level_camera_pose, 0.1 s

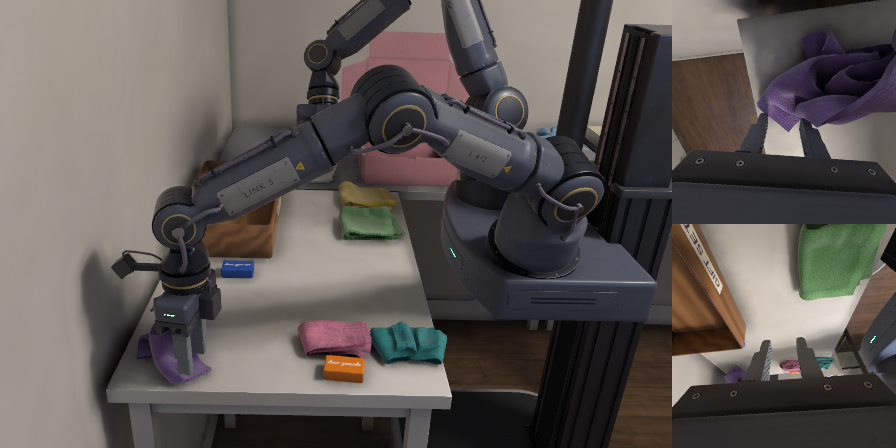R -11 436 1241, 4 87 -50, 100 -4 2, 31. L -193 568 744, 1 100 0, 19 0 98, 40. Base. Camera 1371, 1 42 91, 100 -3 0
R497609560504587450600496502031 L452642436501600500519500598040 B500500500

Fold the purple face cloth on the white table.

L452644436500600500519500598040
